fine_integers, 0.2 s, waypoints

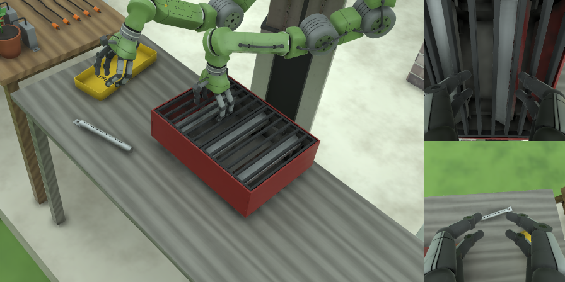R 447 -468 232, 39 -29 -87, -47 -88 8, 41, tips 18 -29 147, 18 28 146, -18 29 146, -18 -28 146. L 344 -159 153, 0 0 -100, -41 -91 0, 83, tips 18 49 147, 18 -49 146, -18 -49 146, -18 49 146. Base. Camera 1490 209 1263, -66 -20 -73, -37 92 8
44737,-46824,23179,27828,-6724,6844,4118,1842,-2870,14658,1842,2848,14633,-1842,2851,14633,-1842,-2846,14632,34382,-15875,15257,-30727,6523,9,8260,1842,4926,14652,1842,-4934,14644,-1842,-4935,14643,-1842,4930,14644,0,0,0

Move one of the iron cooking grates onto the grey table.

44844,-46927,23129,27857,-6918,6819,4238,1842,-2868,14663,1842,2923,14615,-1842,2924,14615,-1842,-2920,14614,34458,-16060,15057,-30737,6541,-16,7996,1842,4726,14652,1842,-4734,14644,-1842,-4735,14644,-1842,4730,14644,42,-22,0
